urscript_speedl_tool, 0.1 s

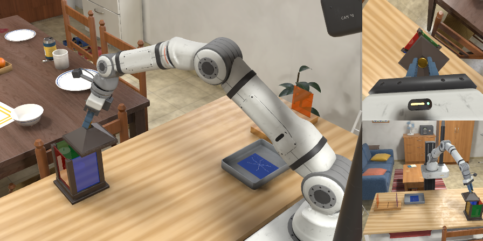R -298 830 1268, -42 91 4, 12 1 99, 25. Base. Camera 1097, 0 55 84, 100 0 0

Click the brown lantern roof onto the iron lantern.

speedl(in_tool([0.016, -0.003, 0.016, 0.00, 0.00, 0.00]), a=5)
rq_move(254)
set_base([0.000, 0.000, 0.00])
